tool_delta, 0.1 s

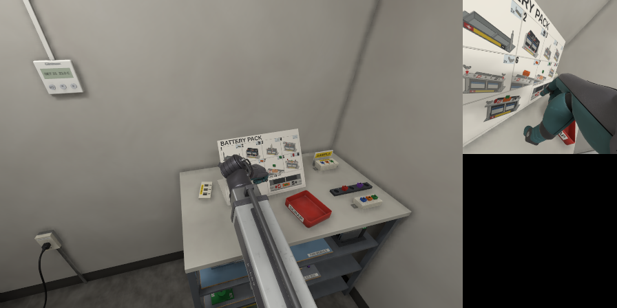R 102 549 632, 15 98 15, 68 -21 70, 45, tips 15 4 122, 15 91 122, 6 36 87, -9 31 79, -18 32 70. Base. Camera 679, 0 53 84, 100 0 0

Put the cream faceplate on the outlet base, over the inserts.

R530460492501505513501t501500500i500500500m500500500r500500499l500500500 B500500500
